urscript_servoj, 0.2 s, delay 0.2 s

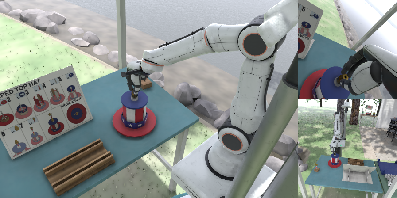R joints -11 0 129 -60 28 68, 579 44 1029, 5 -1 -100, 94 -35 5, 12, tips 22 48 176, 34 81 178, 9 82 178, -15 61 80, -31 60 72. Torso joints 573. Base. Camera -168 661 1857, 53 -51 -68, -66 -75 4
servoj([-0.1898, -0.0029, 2.2581, -1.0411, 0.4867, 1.1883])
rq_move(233)
set_thumb([0.022, 0.048, 0.176])
set_index([0.034, 0.081, 0.178])
set_middle([0.009, 0.082, 0.178])
set_ring([-0.015, 0.061, 0.080])
set_little([-0.031, 0.060, 0.072])
set_torso([0.573])
set_base([0.000, 0.000, 0.0000])

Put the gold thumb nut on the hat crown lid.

servoj([-0.1827, 0.0017, 2.2532, -1.0352, 0.4820, 1.1791])
rq_move(255)
set_thumb([0.022, 0.057, 0.174])
set_index([0.033, 0.076, 0.176])
set_middle([0.009, 0.079, 0.176])
set_ring([-0.015, 0.061, 0.079])
set_base([0.000, 0.000, 0.0001])
